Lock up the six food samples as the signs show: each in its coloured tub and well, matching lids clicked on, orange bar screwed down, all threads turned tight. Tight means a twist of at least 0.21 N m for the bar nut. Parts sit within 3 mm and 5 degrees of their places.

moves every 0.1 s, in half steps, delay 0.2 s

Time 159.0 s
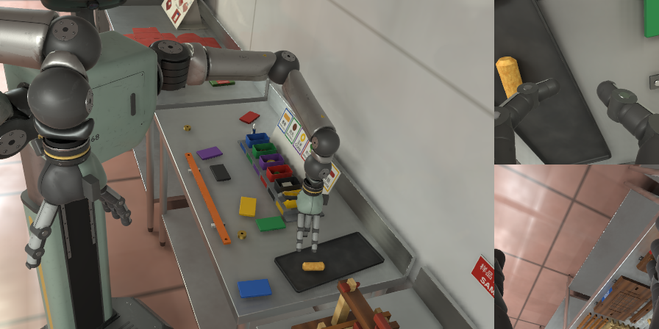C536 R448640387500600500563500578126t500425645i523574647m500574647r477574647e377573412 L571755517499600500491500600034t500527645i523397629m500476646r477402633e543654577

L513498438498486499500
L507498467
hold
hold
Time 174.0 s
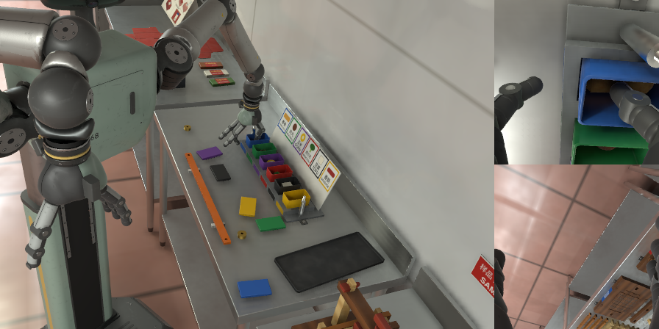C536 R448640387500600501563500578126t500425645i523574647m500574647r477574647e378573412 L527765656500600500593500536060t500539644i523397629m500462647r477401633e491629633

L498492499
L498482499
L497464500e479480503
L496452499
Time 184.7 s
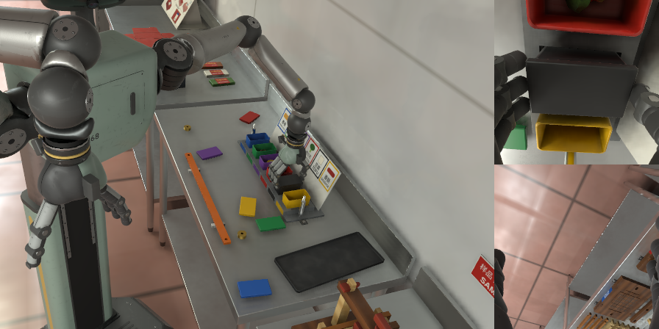C536 R448640387500600501563500578126t500425645i523574647m500574647r477574647e377573412 L562759591501600500593499536088t500556644i523450646m500450646r477450646e512643622

Lt500507500i500491500m500491500r500491500
Lt500505500
Lt500502500
hold
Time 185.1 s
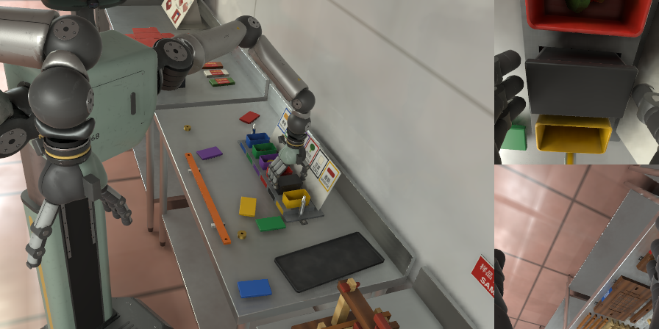C536 R448640387500600501563500578126t500425645i523574647m500574647r477574647e377573412 L562759591501600500593499536102t500562644i523442647m500442647r477442646e512642622

hold
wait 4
L500492500
L498486499500502500500
L483474489500518500500
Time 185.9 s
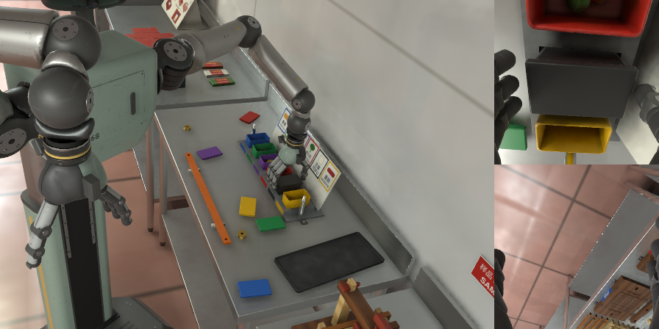C536 R448640387500600501563500578126t500425645i523574647m500574647r477574647e377573412 L562759591501600500593499536103t500562644i523441647m500441646r477441646e512642623

L470468477500536500500t500499500
L462476471500554500500
L458490470500566500500
L460496469500570500500
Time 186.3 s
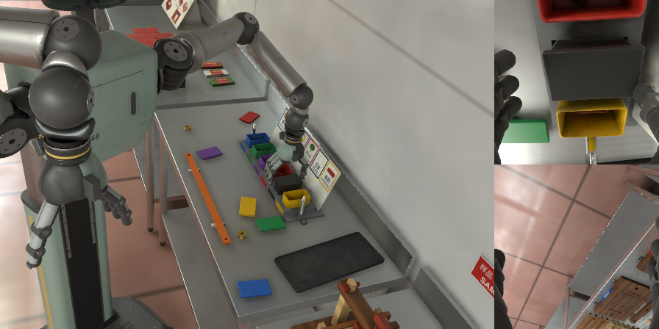C536 R448640387500600501563500578126t500425645i523574647m500574647r477574647e377573412 L557754587500600500599499512102t500561644i523441647m500441646r477441646e509640624

L463496472500570500500e499504502
L467498475500570500500e495504503
L467498475500572500500
L465498476502572501500
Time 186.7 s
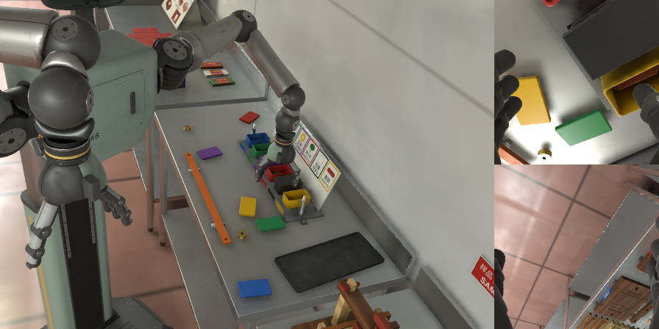C536 R448640387500600501563500578126t500425645i523574647m500574647r477574647e377573412 L550753581501600500591499459102t500561644i523441647m500441646r477441646e508639625

L467496475500572500500
L467500475500570500500
L467500475500570500500
L463500472499572502500
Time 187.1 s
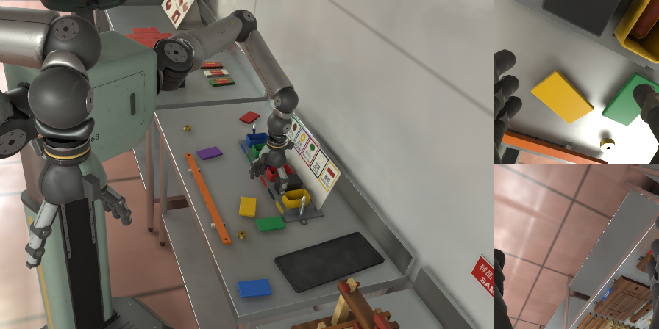C536 R448640387500600500563500578126t500425645i523574647m500574647r477574647e377573412 L543753576500600501557500418102t500561644i523441647m500441646r477441646e508639625

L461504472500572500500
L458510470500568500500
L460514469500558500500
L476510482500534500500
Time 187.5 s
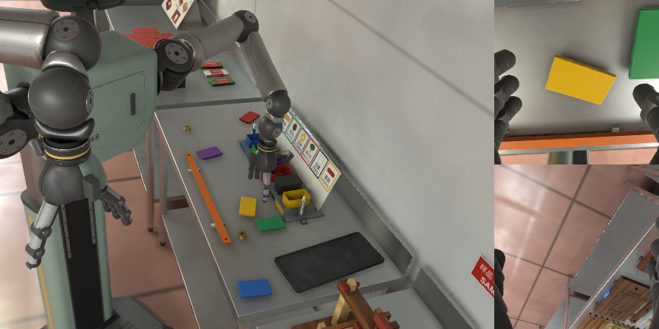C536 R448640387500600501563500578126t500425645i523574647m500574647r477574647e377573412 L535755569500600500507500400102t500561644i523441647m500441646r477441646e510640624

L490504494
hold
hold
L487520503
